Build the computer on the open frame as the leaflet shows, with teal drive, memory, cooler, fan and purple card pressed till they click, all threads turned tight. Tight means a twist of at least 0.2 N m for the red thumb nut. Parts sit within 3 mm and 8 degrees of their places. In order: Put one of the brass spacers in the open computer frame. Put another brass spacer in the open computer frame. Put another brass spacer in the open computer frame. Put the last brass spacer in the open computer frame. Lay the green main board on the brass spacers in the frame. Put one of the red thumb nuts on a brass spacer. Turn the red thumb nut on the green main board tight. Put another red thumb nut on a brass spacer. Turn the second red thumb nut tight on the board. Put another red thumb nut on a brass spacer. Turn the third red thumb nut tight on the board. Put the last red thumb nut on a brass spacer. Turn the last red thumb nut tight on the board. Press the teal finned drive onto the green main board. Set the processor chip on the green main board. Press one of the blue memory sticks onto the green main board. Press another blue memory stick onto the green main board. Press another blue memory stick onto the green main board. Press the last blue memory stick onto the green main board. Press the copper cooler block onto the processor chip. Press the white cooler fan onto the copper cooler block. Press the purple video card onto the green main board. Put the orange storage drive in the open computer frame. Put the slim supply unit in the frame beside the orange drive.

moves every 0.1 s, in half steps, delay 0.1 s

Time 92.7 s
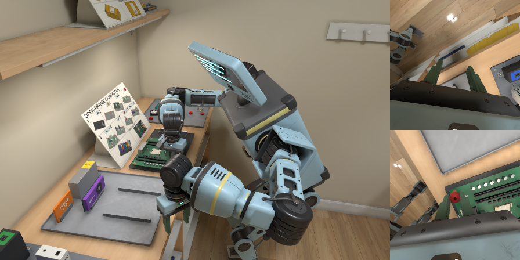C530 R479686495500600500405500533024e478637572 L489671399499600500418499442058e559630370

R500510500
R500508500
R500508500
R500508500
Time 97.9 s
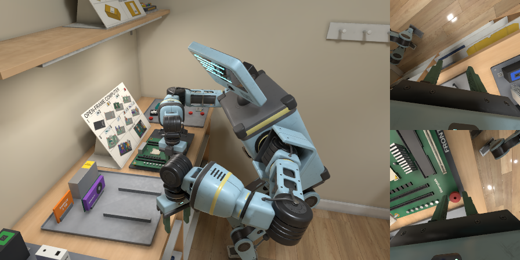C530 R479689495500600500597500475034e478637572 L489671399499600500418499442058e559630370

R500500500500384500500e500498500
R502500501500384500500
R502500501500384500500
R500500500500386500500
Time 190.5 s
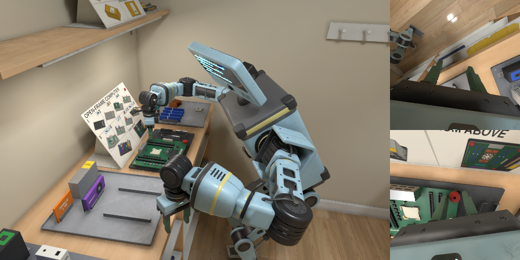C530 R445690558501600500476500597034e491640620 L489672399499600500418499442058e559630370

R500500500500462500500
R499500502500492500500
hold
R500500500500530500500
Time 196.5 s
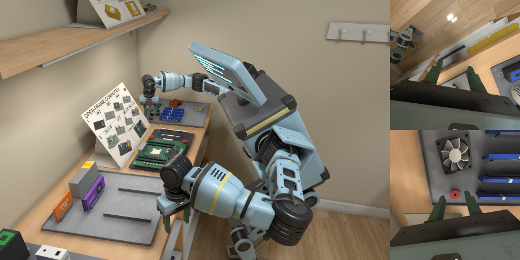C530 R435691624501600500600499506045e510641641 L489672399499600500418499442058e559631370

hold
R500504500500488500500
R500508500502476501500
R500514500502476501500
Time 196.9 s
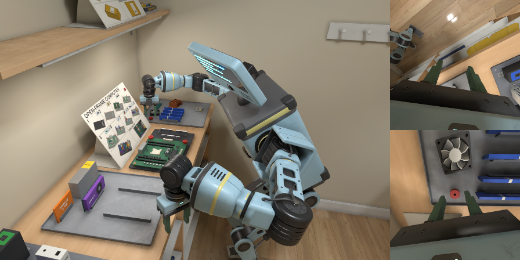C530 R435691624501600500600499510045e510641641 L489672399499600500418499442058e559631370

R500518500500482500500
R500516500
R500510500
hold
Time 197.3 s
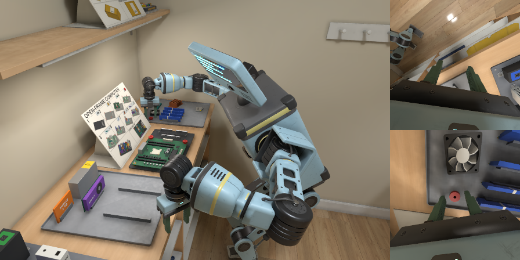C530 R435695624501600501597499523045e510642641 L489672399499600500418499442058e559631370

R500502500
R500502500500500500460
R500500500500498500460
R500500500500500500460
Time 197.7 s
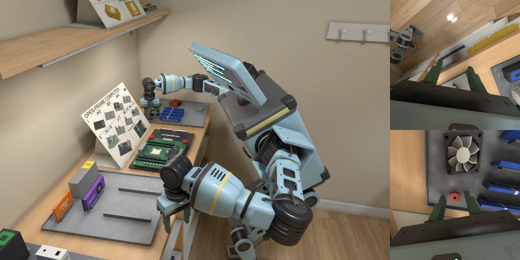C530 R435695624501600501597499523036e510642641 L489672399499600500418499442058e559631370

R500500500500500500471
R500500500
hold
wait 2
R500474500
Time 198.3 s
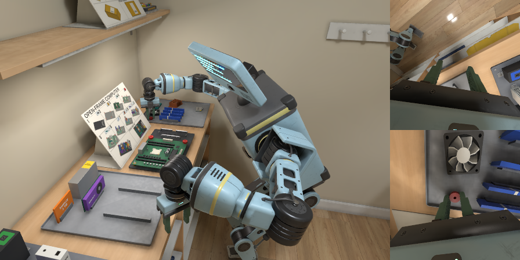C530 R435695624501600501597499523024e510642641 L489672399499600500418499442058e559631370

R501446498
R503414495500498500500
R506402481500492500500
R515424442500478500500
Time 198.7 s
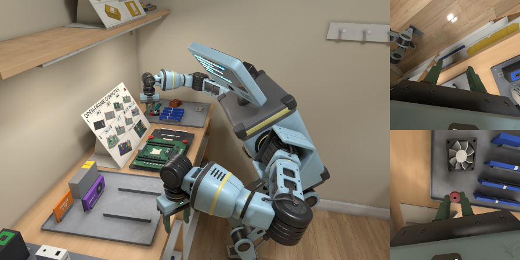C530 R435685623500600501597499524024e510639641 L489672399499600500418499442058e559631370

R525460399500462500500e488484489
R528486378501452498500e479490481
R528498373501444498500e474494476
R526504372501438498500
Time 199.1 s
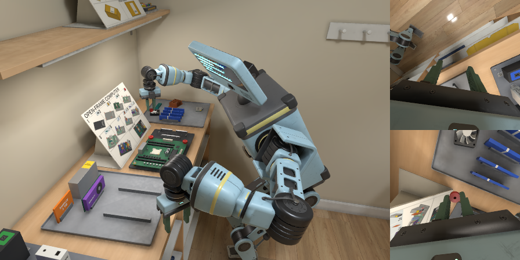C530 R440674601500600501586499551024e505635637 L489672399499600500418499442058e559631370

R521500369498434499500
R515504371498430499500
R511504371498428499500
R507502370500426500500e449490428
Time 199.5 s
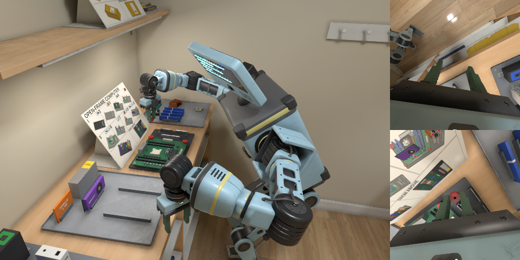C530 R444674577500600501556499583024e498635629 L489671399499600500418499442058e559631370

R500502369500426500500e449488416
R492500372500428500500
R485502372498432499500
R478502373498434499500
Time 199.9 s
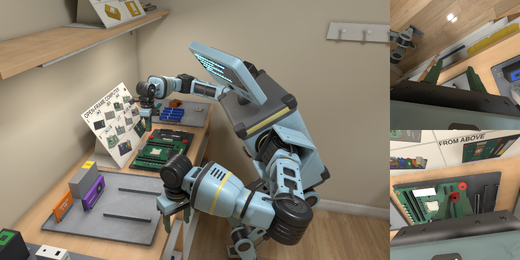C530 R444675549500600501504499600024e487633611 L489672399499600500418499442058e559630370

R472502374499438502500
R468504374499444502500
R468508378499452502500
R473528397499466502500
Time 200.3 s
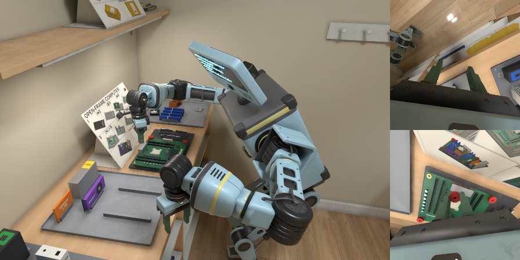C530 R438675521501600500459500591024e479633586 L489672399499600500418499442058e559630370

R479544424499478502500
R488548461
R495538488
R499522502500500500500
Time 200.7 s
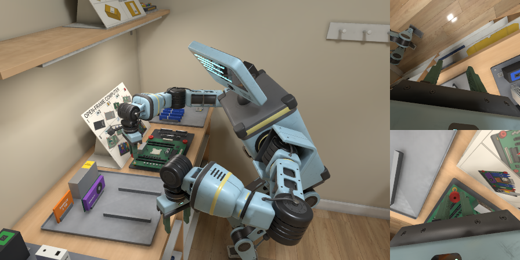C530 R434683504500600500443500582024e479636567 L489672399499600500418499442058e559630370

R499508502500500500500
hold
hold
R501504503
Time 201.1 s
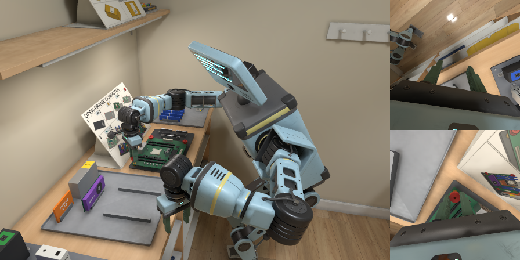C530 R434686504500600500443500582024e479637567 L489672399499600500418499442058e559630370

R501508503
R502510501
R500508500
R500508500
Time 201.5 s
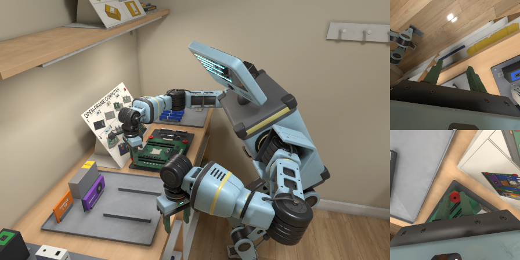C530 R434687504500600500443500582024e479638568 L489672399499600500418499442058e559630370

R500510500
hold
R500504500500508500500
R500502500500548500500
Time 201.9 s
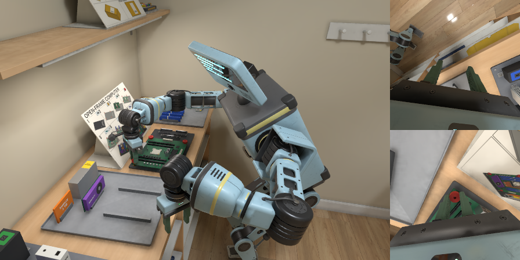C530 R434689504500600500443500582023e478639568 L489672399499600500418499442058e559630370

R500502500500590500500
R499502502500610500500
R499502502500616500500
R499502502500616500500
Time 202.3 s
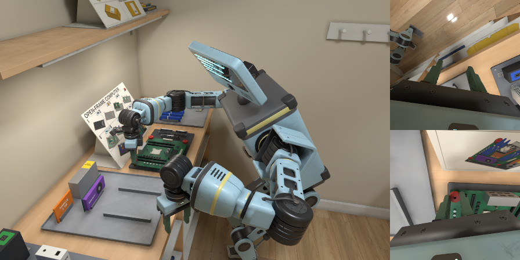C530 R434689504500600500504500600023e478639568 L489672399499600500418499442058e559630370

R499502502500616500500
R499502502500616500500
R499502502500616500500
R499502502500616500500
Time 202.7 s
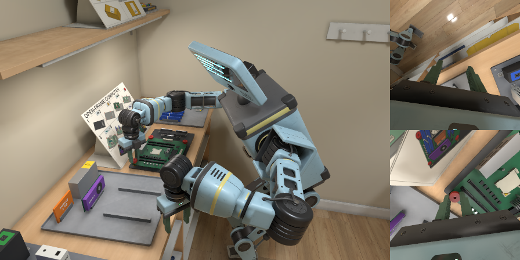C530 R434689504500600500585500553023e479640567 L489672399499600500418499442058e559630370

R499500502500616500500
R501500503500616500500
R501500503500616500500
R501500503500616500500
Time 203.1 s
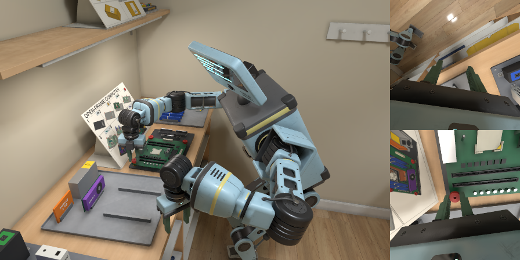C530 R434689504500600500596500471023e478640568 L488672399499600500418499442058e559630370

R501500503500614500500
R501500503500614500500
R501500503500616500500
R502500501500616500500
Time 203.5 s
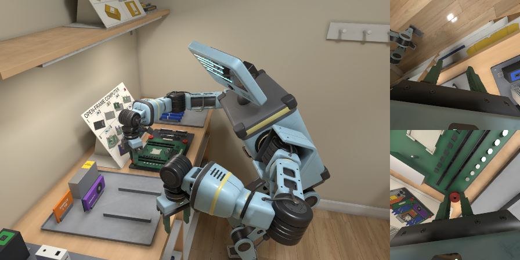C530 R434689504500600500550500414023e479641568 L488672399499600500418499442058e559630370

R502500501500614500500
R502500501498614499500
R502500501498616499500
R502500501498616499500
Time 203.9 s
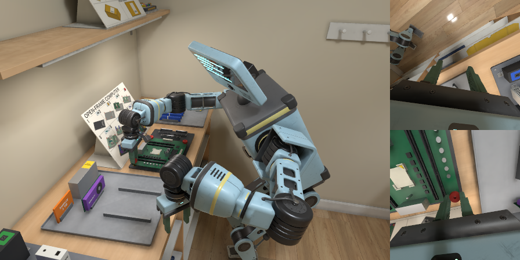C530 R434689504500600500468500405023e479642567 L488672399499600500418499442058e559630370

R502500501500616500500
R502500501500616500500
R500500500500616500500e500500500
R500500500500612500500
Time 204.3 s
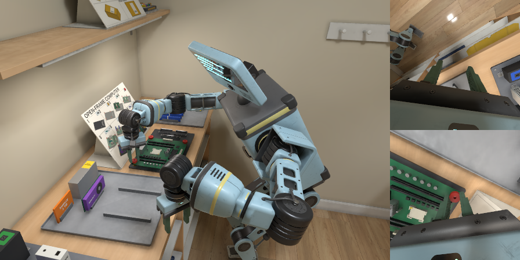C530 R434689504500600500407500462023e479643567 L489672399499600500418499442058e559630370

R500500500500578500500
hold
R500500500500506500500
hold
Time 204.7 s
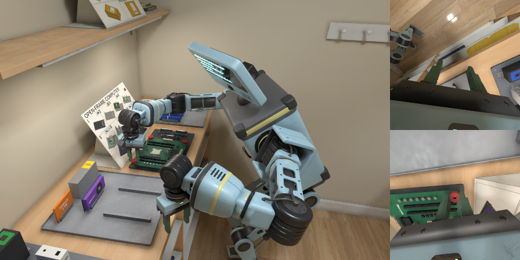C530 R434689504500600501400500507023e479643567 L489671399499600500418499442058e559631370

R500500500499500502511
hold
R500500500500500500500
hold
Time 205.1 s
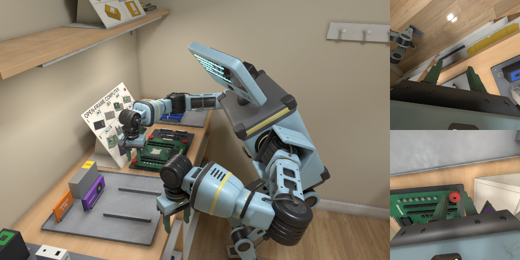C530 R434689504500600500400500507034e478643567 L489672399499600500418499442058e559631370

R500500500500496500500
R500500500500462500500
R500500500500416500500
R500498500500392500500
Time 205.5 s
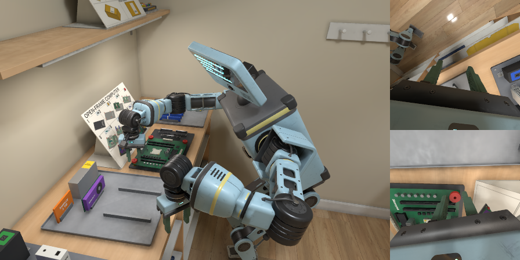C530 R434689504500600500401500487034e478643567 L489672399499600500418499442058e559631370

R500498500500386500500
R500500500500386500500
R500502500500386500500
R500500500500384500500
